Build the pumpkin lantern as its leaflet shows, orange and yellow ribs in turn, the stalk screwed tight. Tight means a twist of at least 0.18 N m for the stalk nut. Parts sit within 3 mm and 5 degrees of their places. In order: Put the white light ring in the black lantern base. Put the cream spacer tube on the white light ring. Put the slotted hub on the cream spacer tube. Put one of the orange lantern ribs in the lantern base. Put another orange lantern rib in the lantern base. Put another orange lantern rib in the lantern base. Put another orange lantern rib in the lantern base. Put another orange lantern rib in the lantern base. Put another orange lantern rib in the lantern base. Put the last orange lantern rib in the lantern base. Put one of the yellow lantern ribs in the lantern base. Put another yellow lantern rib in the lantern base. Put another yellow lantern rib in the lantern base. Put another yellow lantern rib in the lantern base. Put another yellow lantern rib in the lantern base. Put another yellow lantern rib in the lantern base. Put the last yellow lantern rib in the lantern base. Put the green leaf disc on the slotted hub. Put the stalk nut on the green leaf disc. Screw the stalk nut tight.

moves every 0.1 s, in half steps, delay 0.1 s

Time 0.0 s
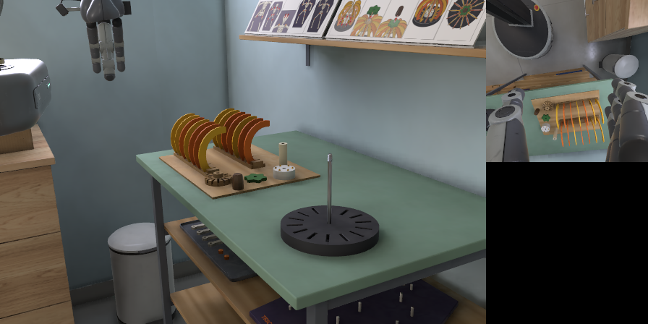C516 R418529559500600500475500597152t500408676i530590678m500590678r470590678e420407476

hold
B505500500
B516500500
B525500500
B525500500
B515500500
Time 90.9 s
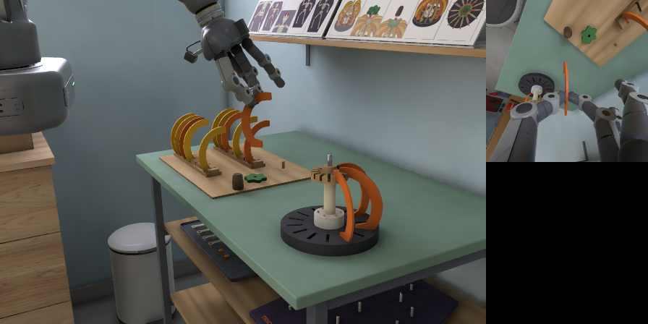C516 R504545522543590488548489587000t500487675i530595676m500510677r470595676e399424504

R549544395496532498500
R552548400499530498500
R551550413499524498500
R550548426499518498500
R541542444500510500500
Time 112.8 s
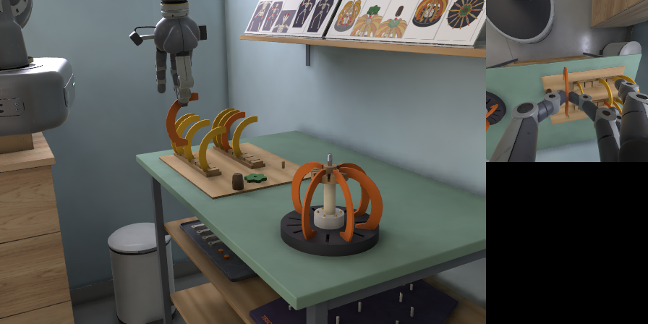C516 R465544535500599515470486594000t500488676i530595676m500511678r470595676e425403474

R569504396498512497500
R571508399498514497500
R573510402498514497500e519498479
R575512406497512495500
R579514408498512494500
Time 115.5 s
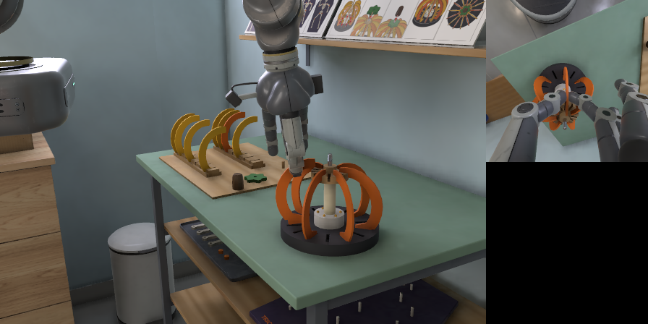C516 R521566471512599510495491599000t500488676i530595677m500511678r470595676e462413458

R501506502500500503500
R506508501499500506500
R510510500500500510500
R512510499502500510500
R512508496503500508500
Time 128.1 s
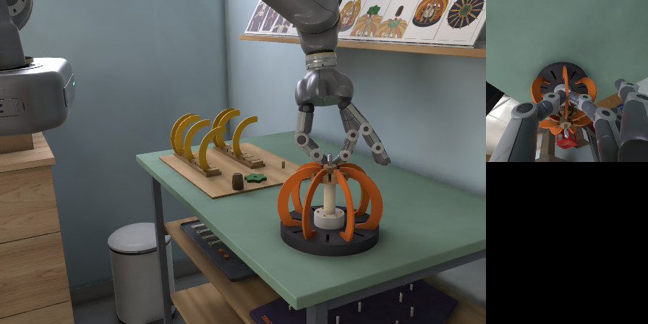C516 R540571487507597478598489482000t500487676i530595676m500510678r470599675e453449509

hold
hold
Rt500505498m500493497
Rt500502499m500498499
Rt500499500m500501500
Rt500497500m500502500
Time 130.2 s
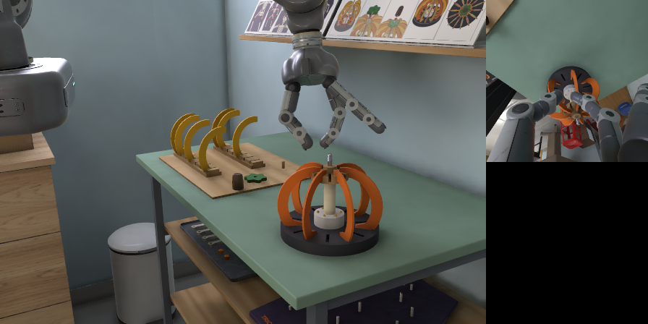C516 R532561497506598479596489475012t500481676i530624658m500517678r470623659e445442510

R416488589508530497500i500501499e424498527
R417490587508534497500e421504526
R416496589508536497500e424506521
R418496589509536496500e425508518
R418498589509538496500i500502498e422512518
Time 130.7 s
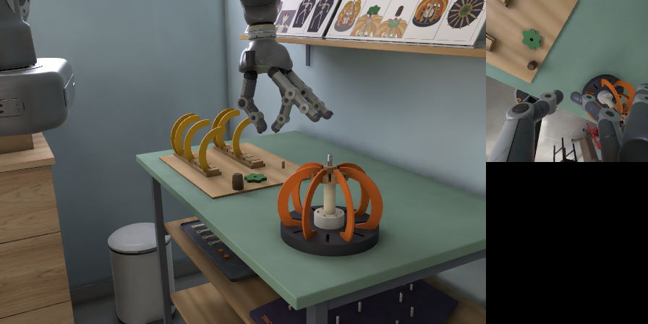C516 R510558522505599485583488446012t500481676i530623658m500517678r470623659e424441516

R416498589509538496500e421516516
R417500590508536494500
R416504589505534494500
R419506586505532494500
R424508583505526494500
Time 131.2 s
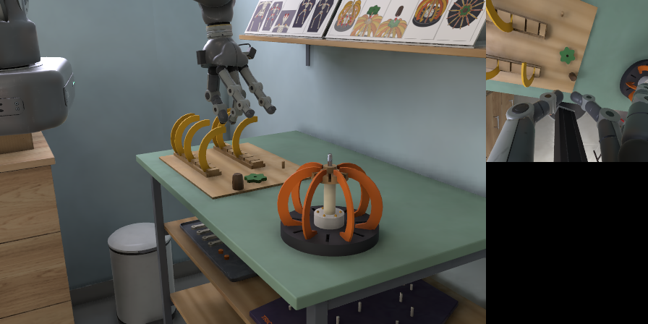C516 R487558547506599490558488420012t500481676i530623659m500517678r470623659e401447520

R433512572505520497500
R444520559503516498500
R465530537502510499500e474536508
R482536520
R495532506
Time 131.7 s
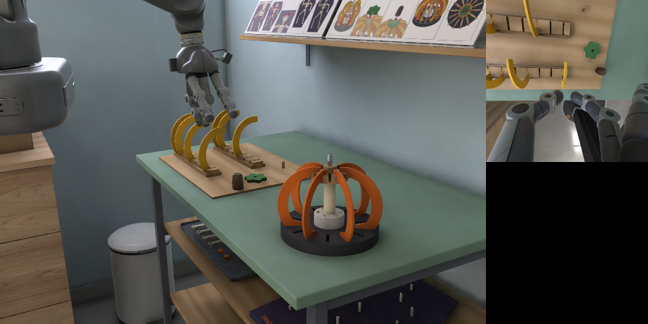C516 R472564563508599491544488411012t500481676i530623659m500517678r470623659e388456522

R502524499i500503497
R502514499
R502508499
hold
hold
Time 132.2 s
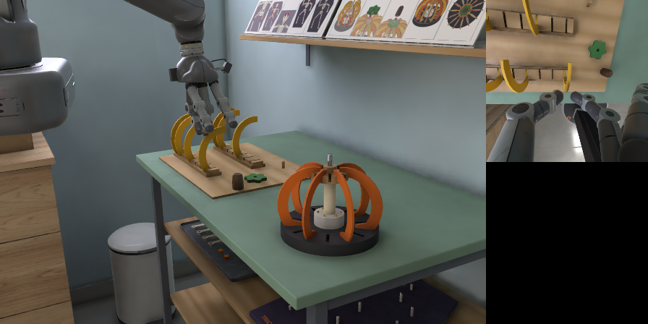C516 R472569563508599492545489411012t500481676i530622659m500517678r470623659e388460524

hold
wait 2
R499512498500502500500
R500526497499502498500
R503530498
R502526499
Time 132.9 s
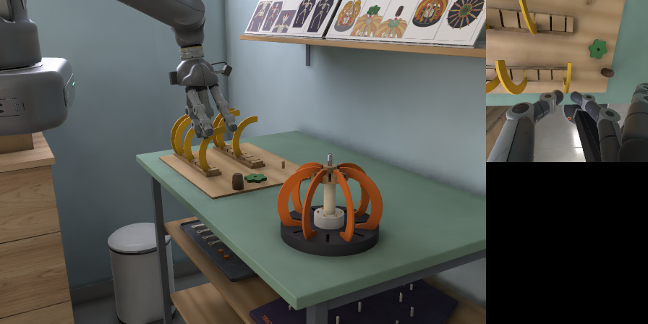C516 R472571563508599491544488411012t500481676i530622659m500517678r470623659e388461524

R500518497
R502510499
hold
hold
hold
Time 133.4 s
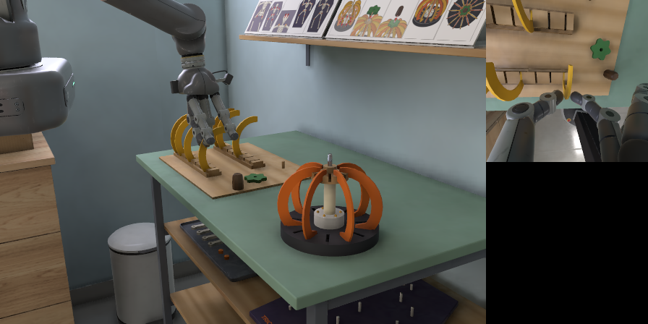C516 R472576563509599491544488411012t500481676i530622659m500517678r470623659e389464525

Rt500505500i500502498m500495500r500502498
hold
Rm500495500
R499500498500502500500t500505500i500503497m500494500
Rt500505500m500495500
Rt500501500m500498499
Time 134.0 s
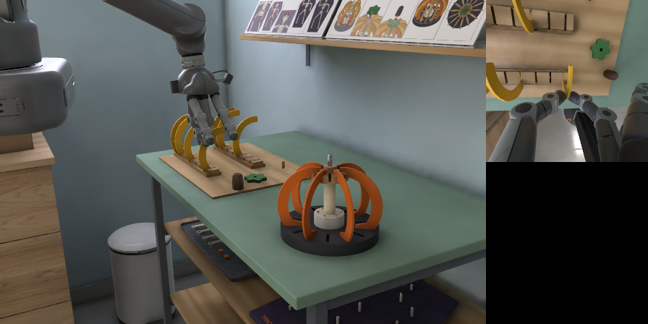C516 R472576563509599491543488411002t500486676i530621660m500511679r470622659e389464525

R502498499t500502498i500502498m500494496r500501499
R500488500t500505497i500498502m500489494r500497503
R500474500i500494505r500493506
R499462498t500506498i500492506m500490496r500491507
R504452495i500492506r500491506
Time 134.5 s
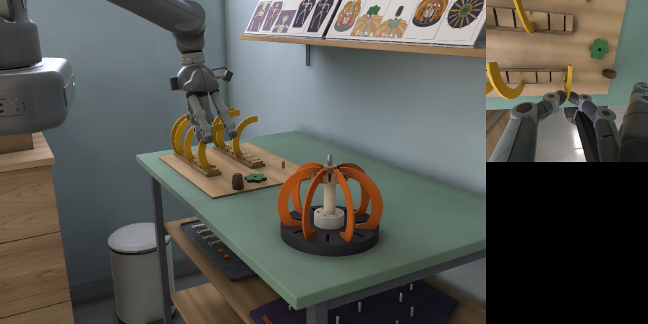C516 R472573563509599491543488411000t500487675i530618663m500510678r470619662e388462525

R517440486500496500500i500494504r500493505e499466488
R531430471499490498500i500494504r500493504
R548426454500472497500i500495503r500492505
R564426438499454496500i500495503
R573430429498442494500i500496502r500494503
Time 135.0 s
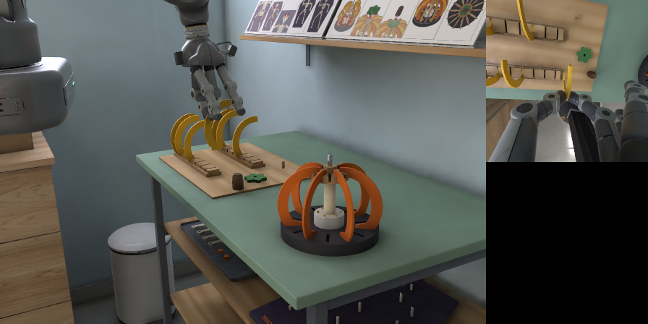C516 R479556557511599493552488416000t500487675i530607670m500510678r470606671e390450520

R575438426497434492500i500496502
R577446422497424492500i500496502r500497501
R577450419495420493500i500496502r500496502
R577454419495418493500i500496502r500496502e574420428
R576458420494416495500e581430424
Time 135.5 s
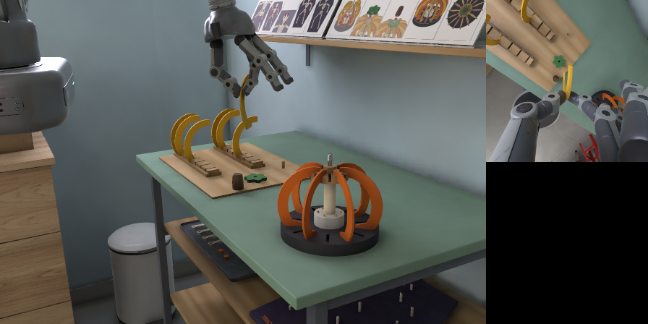C516 R500540536519598501592482466000t500487675i530601674m500510678r470599675e405424506

R571464423493418497500i500497501r500498501e585442423
R570470429494422499500e582456428
R568474430494426499500i500497501r500499500e577470436
R565476432496430501500e574482446
R563480434495432503500
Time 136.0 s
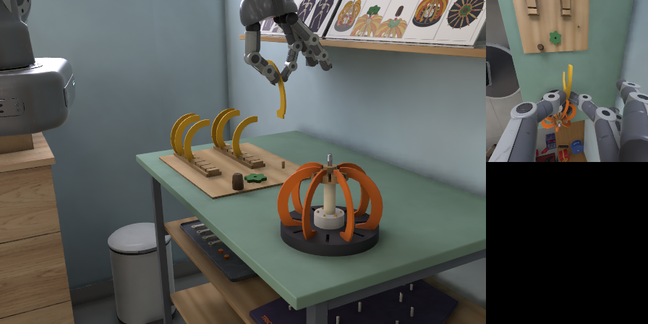C516 R519530516517598511589480541000t500487675i530596676m500510678r470595676e427410485

R567484431495432503500
R569488427495432503500
R571494423495434506500
R574498421495434506500
R577510419497436507500e590542476
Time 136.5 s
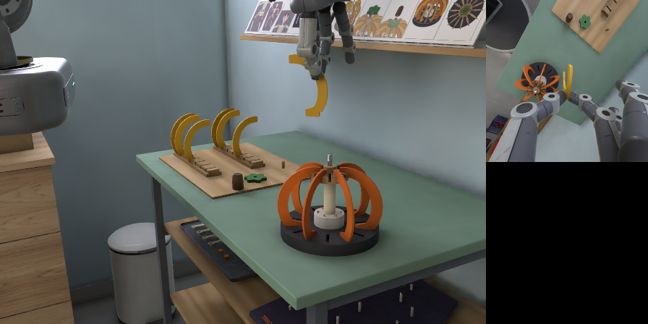C516 R539526494503599513540487591000t500487675i530595676m500510678r470595676e453413472

R578524416499442508500
R568546423499454508500
R556564437499470506500
R538586456501484504500
R520604473500494503500
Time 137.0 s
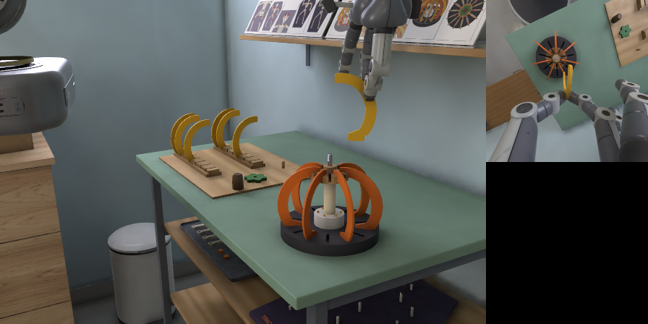C516 R556536475491599511500489599000t500487675i530595676m500510678r470595676e473426466

R509608489500500503500e540556508
R499600498e531550513
R497582502e521538509
R497566502e515530507
R498546501
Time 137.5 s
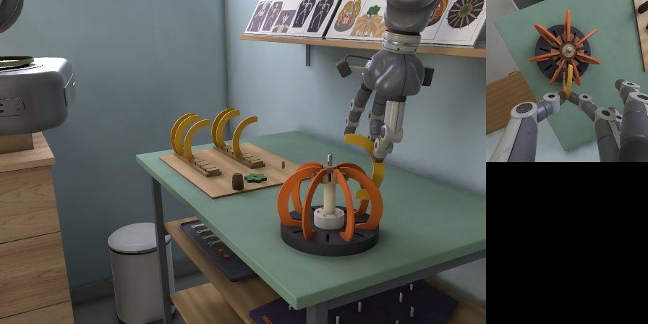C516 R559563471487599510498489599000t500487675i530595676m500510678r470595676e485441467

R498532501
R500516500
R498508501
R500504500
hold
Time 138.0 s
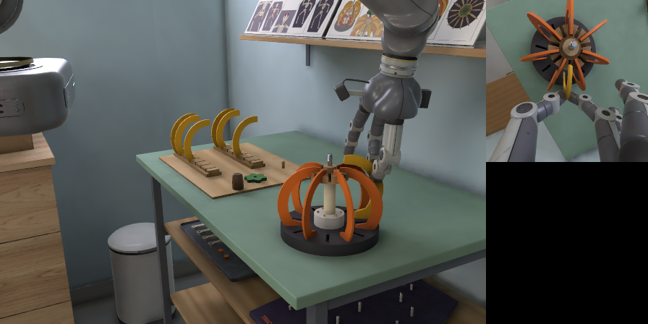C516 R559571471488599510498489599000t500487675i530595676m500510678r470595676e487445467

R500500500
hold
hold
R501498502
R502498503498500501500
R502502503
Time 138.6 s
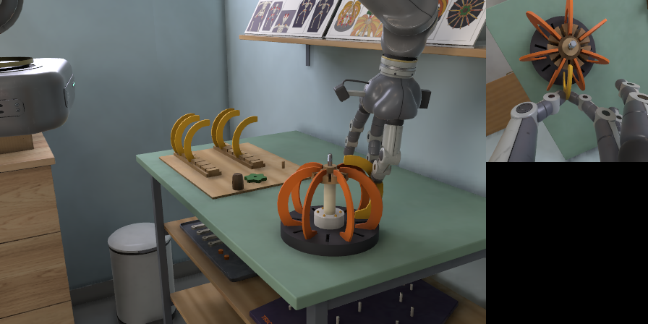C516 R559571472488599510498489599000t500487675i530595676m500510678r470595676e487445467

R501506502
R502506499
R502506499
R502506499
R500506500500500497500
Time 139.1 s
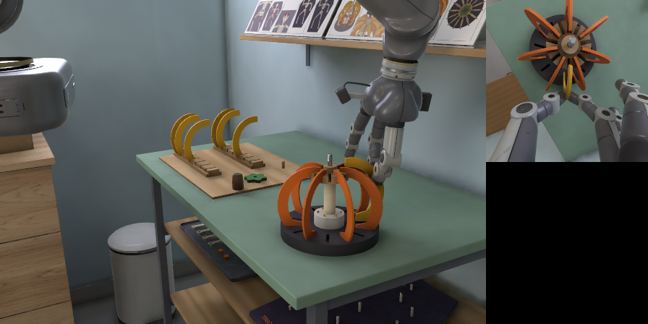C516 R559572472487599510498490599000t500487675i530595676m500510678r470595676e487447468

R496506501500500493500
R490508500500500490500
R487506499500500490500
R489506498501500492500
R494502499501500494500i500499500m500491497
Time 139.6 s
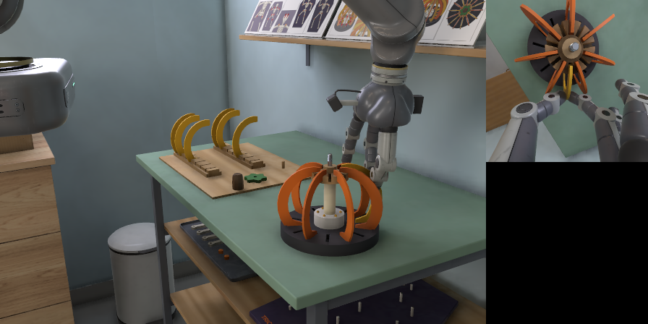C516 R557574472494599510498490599000t500487675i530595676m500510678r470595676e485443468

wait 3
Rt500503498m500495498
Rt500501500m500500499
Rt500498500m500502500
Rt500497500m500503500
Rt500496500m500503500
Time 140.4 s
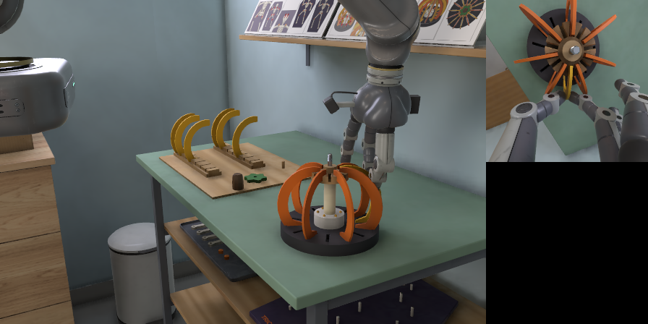C516 R557574472496599510498490599002t500486676i530594676m500512678r470595676e484442468

Rt500496500m500503500
Ri500504498m500504500r500504498
Ri500506498r500505497
Ri500506497r500506497
Ri500504498
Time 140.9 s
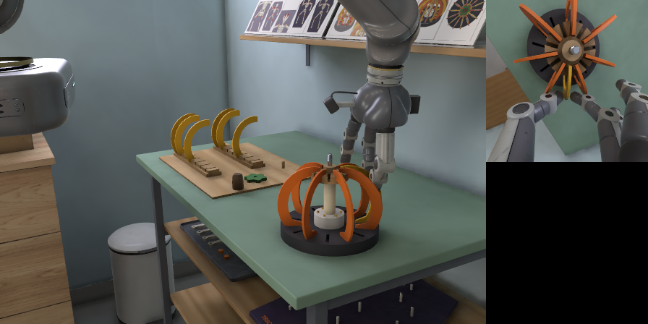C516 R557574472496599510498490599011t500482676i530598675m500516678r470598675e484442468

hold
R500488500
R499476498
R499466498i500510494r500510494
R496462505500502500500i500514491r500516490
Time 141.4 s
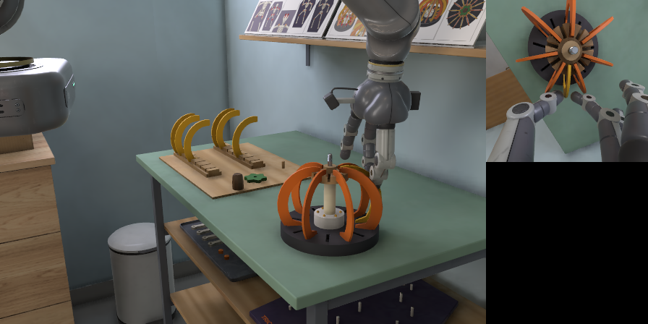C516 R557572471496599510498490599012t500482676i530601673m500517678r470601673e484440468

R484462523501508502500i500515490r500517488
R471462545500516503500i500511492r500512491e466474531
R456468570499526506500i500508494r500508494e457478547
R445474592500536507500i500506495r500505496e452480553
R441482600501544509500i500505496e449484553
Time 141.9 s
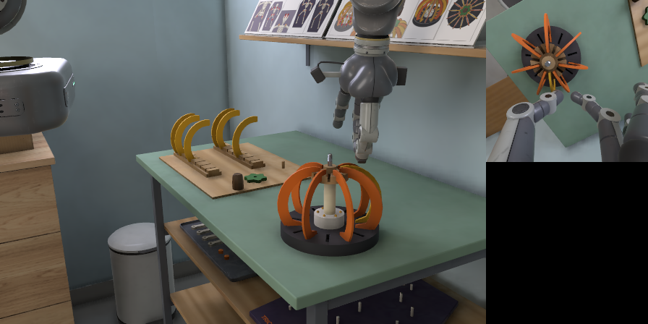C516 R551562481495599511510489599012t500482676i530620661m500517678r470622659e476433473

R438484602502550510500r500501499e448486551
R435488602505556511500r500501499e448490551
R436490604505558511500
R436494604507560510500
R438494602509564509500
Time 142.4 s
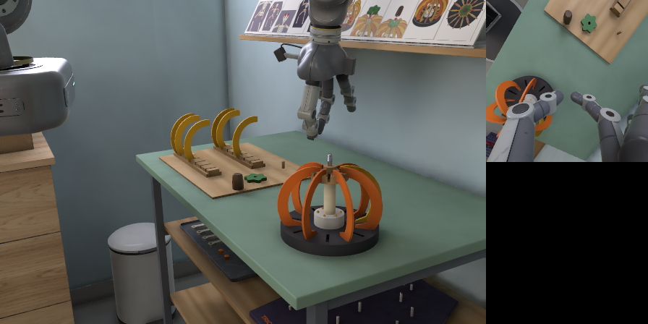C516 R532558513494598518562490578012t500482676i530625657m500517678r470624657e458429490

R436494601511568509500
R433496603513568508500e428492541
R433496603513570505500
R434496605512570504500
R436496601513568501500
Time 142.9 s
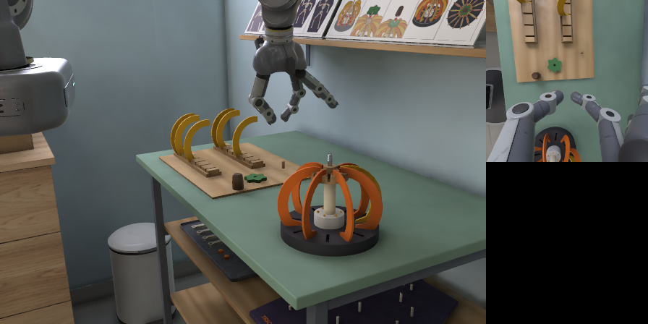C516 R516556539502596529595490529012t500482676i530625657m500517678r470624657e442427499

R437498598514566500500
R438500597513564498500e396520544
R443500593510560498500e387536548
R446500587509554496500e389546544
R450502582508550494500e389558541
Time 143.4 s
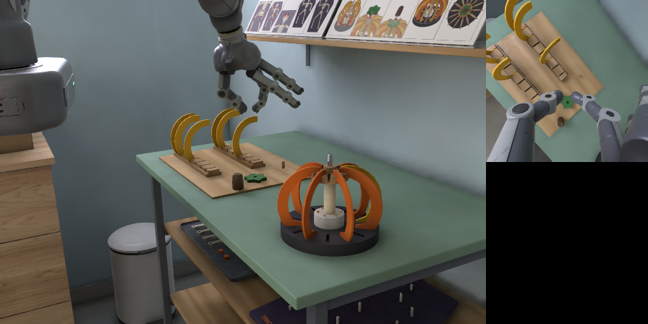C516 R499556568523592532592491461012t500482676i530625657m500517678r470624657e409434513

R453502579508546494500e390574538
R451504580507542493500
R451504583507542493500
R453504587505542494500
R454506588505538494500
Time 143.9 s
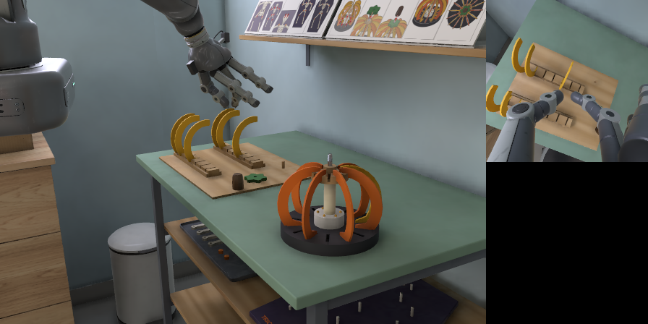C516 R486556591540588524566490426012t500482676i530625657m500517678r470624657e382460522

R454512588505536494500
R460516582505530494500
R468520573504524495500
R486526556502516496500
R504534537502508499500
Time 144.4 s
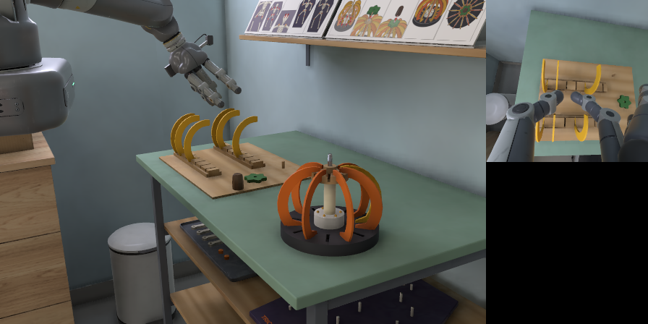C516 R476559611550586514543490410012t500482676i530625657m500517678r470624657e380481526

R512534521
R513526508
R511516502
R507508500
hold
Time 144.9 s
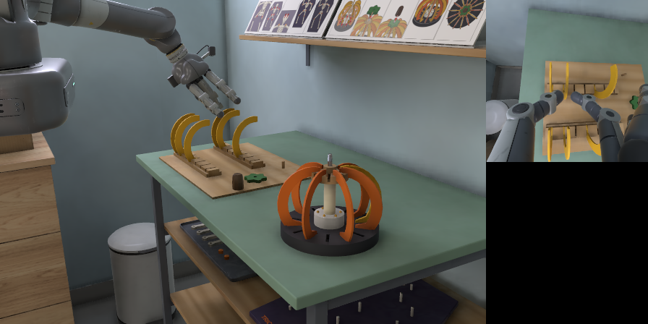C516 R478567617551585513539490409012t500482676i530625657m500517678r470624657e387489529

R500500500
hold
hold
hold
R507510500
R512520504500502500500
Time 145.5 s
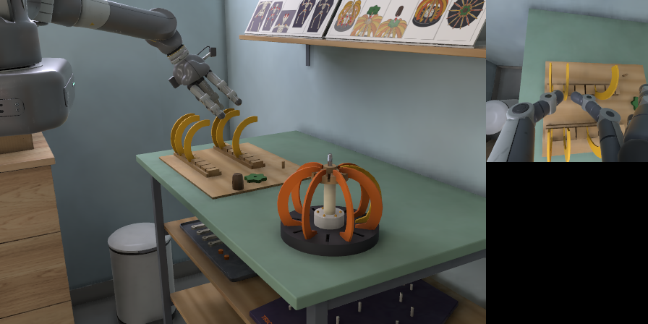C516 R478568617551585513540490409012t500482676i530625657m500517678r470624657e388490529

R515526504
R514524502e513524501
R510516500
R506508501
hold
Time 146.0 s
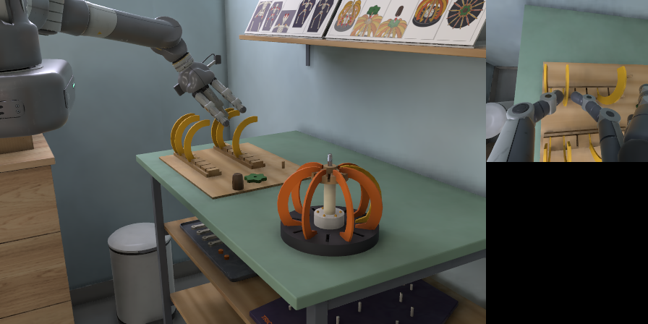C516 R481574618551585512539490408012t500482676i530625657m500517678r470624657e392495529

R502502499
hold
hold
Rt500503501m500495500
Rt500504500
Rt500505500m500495500
